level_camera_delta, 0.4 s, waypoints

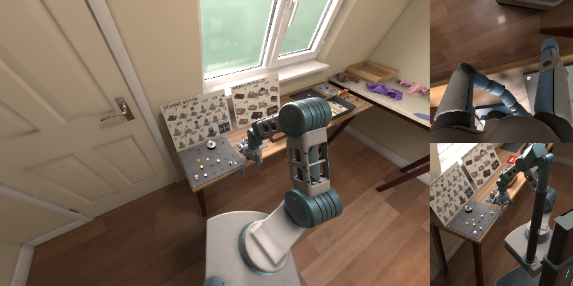R 218 751 495, 8 99 11, -81 0 59, 0, tips 0 -8 127, 107 0 152, 0 9 127, -107 0 151. Base. Head -1 50. Camera 1495, 0 77 64, 100 0 0

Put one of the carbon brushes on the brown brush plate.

R500486500500500500500t500503497i494500503m500495496r509500505 B500500500
